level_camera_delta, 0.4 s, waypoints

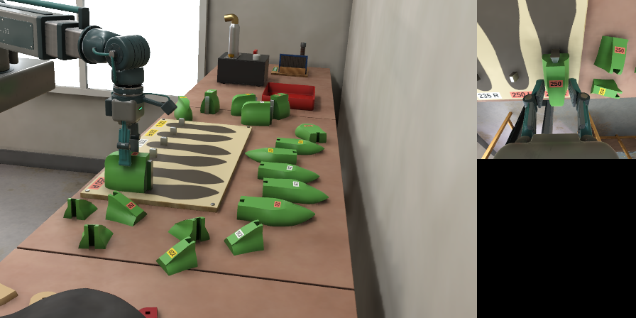R -221 405 1126, 0 100 0, -14 0 -99, 43. Camera 493, 2 33 94, 100 -5 0

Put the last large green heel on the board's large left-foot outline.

R500490500500500500506
